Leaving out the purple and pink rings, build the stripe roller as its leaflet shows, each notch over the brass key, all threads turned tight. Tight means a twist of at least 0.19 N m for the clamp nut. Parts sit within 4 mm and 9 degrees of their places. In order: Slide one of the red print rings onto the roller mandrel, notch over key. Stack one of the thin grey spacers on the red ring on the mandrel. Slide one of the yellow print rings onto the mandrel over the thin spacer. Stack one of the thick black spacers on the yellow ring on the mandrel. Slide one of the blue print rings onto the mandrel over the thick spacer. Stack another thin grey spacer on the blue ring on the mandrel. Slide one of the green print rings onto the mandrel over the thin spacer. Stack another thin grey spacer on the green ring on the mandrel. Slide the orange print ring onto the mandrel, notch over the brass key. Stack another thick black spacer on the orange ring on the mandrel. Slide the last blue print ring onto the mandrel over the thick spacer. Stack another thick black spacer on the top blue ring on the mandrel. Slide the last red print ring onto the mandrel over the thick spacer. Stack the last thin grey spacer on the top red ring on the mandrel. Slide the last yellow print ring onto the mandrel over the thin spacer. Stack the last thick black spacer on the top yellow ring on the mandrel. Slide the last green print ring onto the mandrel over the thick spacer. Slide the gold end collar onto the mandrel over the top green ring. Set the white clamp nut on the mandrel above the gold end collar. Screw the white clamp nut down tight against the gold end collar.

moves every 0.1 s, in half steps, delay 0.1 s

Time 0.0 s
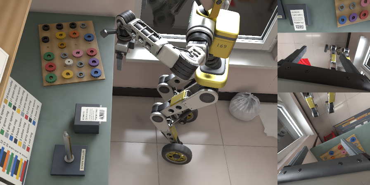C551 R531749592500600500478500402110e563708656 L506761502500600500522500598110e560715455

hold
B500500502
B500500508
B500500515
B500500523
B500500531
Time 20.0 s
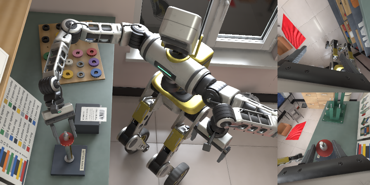C551 R457785411533571438412500453054e449741516 L585761397500600500428500569110e652731405

R500596500
R500598500
R500594500
R500588500e502540488
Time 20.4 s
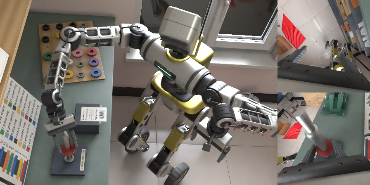C551 R457803411533571438412500453054e448749516 L585761397500600500428500569110e652731405

R500572500e503530492
R500556500
R500538500
R502524499500500500511
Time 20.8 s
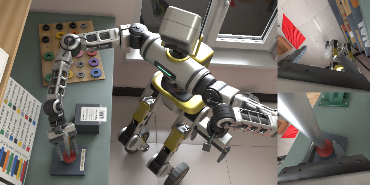C551 R457818411533571438412500453054e448756514 L585761397500600500428500569110e652731405

hold
hold
hold
hold
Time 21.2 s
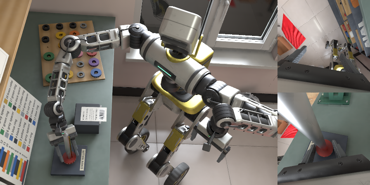C551 R457820411533571438412500453054e449758513 L585761397500600500428500570110e652731405

hold
R498500501
hold
hold
hold
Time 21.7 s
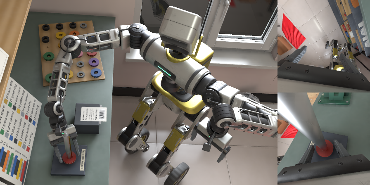C551 R457819411533571438412500453065e449758513 L585761397500600500428500569110e652731405

R492484517
R484464533500500500484
R475444552500502500500
R469436565
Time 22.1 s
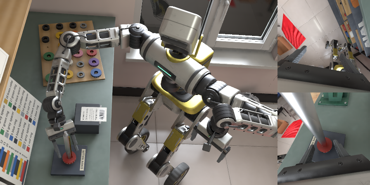C551 R455815415533571437412500453050e448756517 L585761397500600500428500569110e652731405

R466436578500504500500
R469444585499506498500
R472452592499510498500
R474458596500512500500
